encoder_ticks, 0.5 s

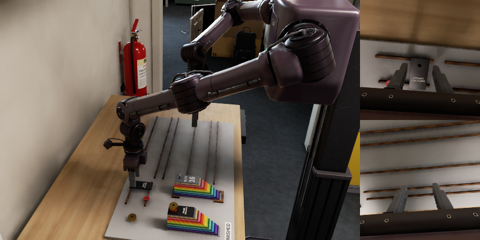R joints 66 57 -98 113 -69 -23 142, 360 -223 894, 0 0 -100, 2 -100 0, 48. L joints 64 -2 -106 33 -61 -2 130, 544 51 789, 0 1 -100, 2 -100 -1, 48. Torso joints 850. Base. Camera 262 1047 1632, 11 -86 -50, -99 -14 3
2804,2693,934,3339,1266,1788,3666,48,2781,2022,837,2420,1358,2022,3522,48,850,0,0,2048

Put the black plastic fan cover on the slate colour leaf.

2805,2693,934,3338,1266,1788,3666,48,2771,2011,833,2396,1365,2027,3512,48,850,0,0,2048
